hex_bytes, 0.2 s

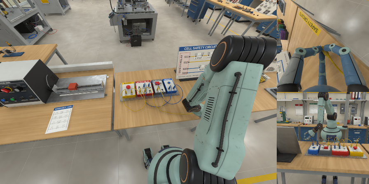R 500 670 293, 73 67 11, -66 74 -10, 7, tips 0 -10 143, 12 4 143, -12 3 143. Base. Camera 716, 0 81 58, 100 0 0

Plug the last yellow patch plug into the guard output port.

8027D77DA7D3810804FFF800800800800800800800800800800800800
